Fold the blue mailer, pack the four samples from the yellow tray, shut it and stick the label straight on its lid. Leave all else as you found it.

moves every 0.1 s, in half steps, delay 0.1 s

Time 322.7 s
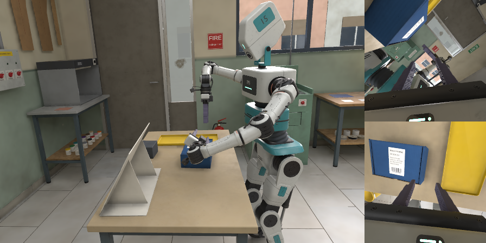C516 R531616643496598480516521597060e547538730 L520612572516500599419442513060e579584508

hold
hold
hold
hold
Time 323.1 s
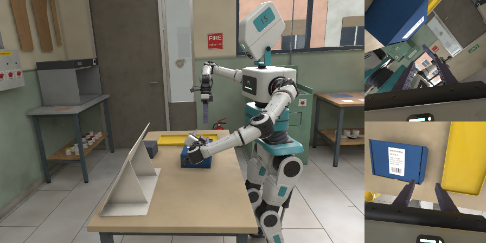C516 R531616643496598480516521597060e547538729 L520612572516500599419442513060e579584508

done
